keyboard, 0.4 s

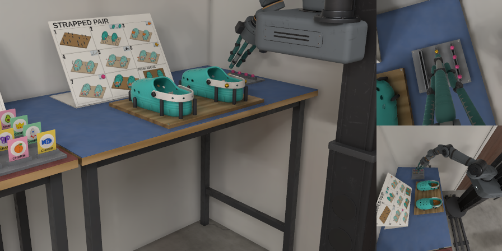R 181 374 1881, -39 80 45, 39 -30 87, 29. Base. Camera 449, 0 32 95, 100 0 0

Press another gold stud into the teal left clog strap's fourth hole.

> a1 f10 w1
